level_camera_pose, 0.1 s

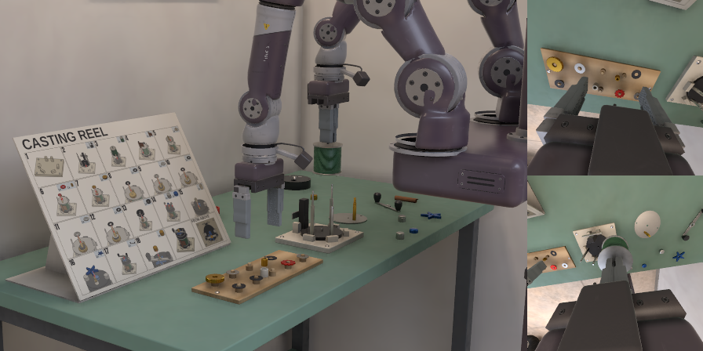R 143 286 1741, 1 100 0, 57 0 82, 4. L -4 410 1468, 0 100 0, 56 0 83, 94. Base. Camera 1348, 0 21 98, 100 -1 0
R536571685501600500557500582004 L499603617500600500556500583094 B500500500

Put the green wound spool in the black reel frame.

R534569673500600499557501582000
